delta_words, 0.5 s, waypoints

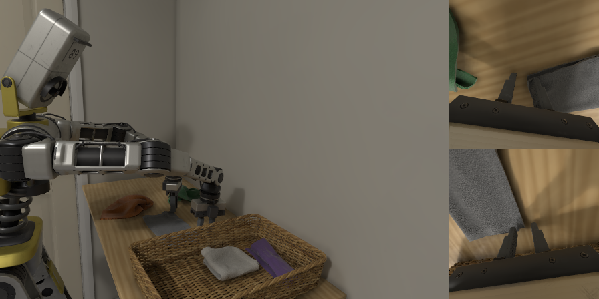R -50 502 950, -10 99 -6, 87 12 47, 28. L -192 504 1172, 0 100 0, -2 0 -100, 30. Base. Camera 532, 1 21 98, 100 -4 0

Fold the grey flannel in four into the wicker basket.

R left 9 up 63 away 13 tipaway 3 cw 16 tipright 6 open 2 L left 8 up 68 away 12 ccw 8 B500500500
